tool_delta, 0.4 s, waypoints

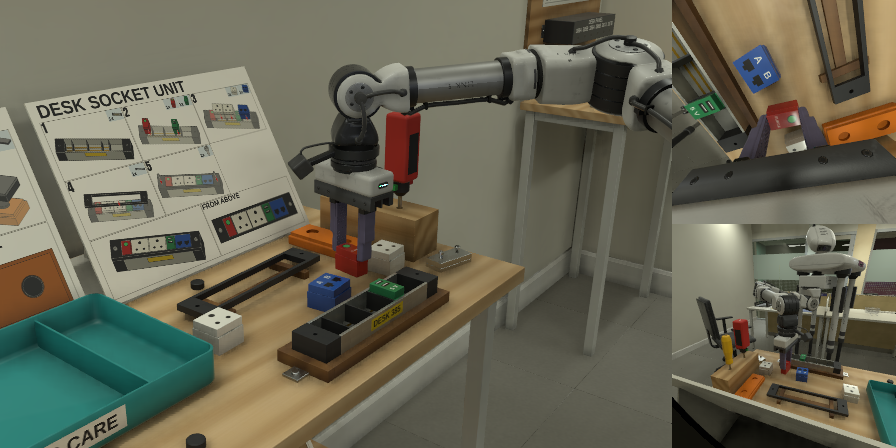R 26 417 1017, -1 100 1, -70 -1 72, 40. Base. Camera 1281, 0 35 94, 100 -1 0

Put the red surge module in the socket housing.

R567449451500500494491 B500500500
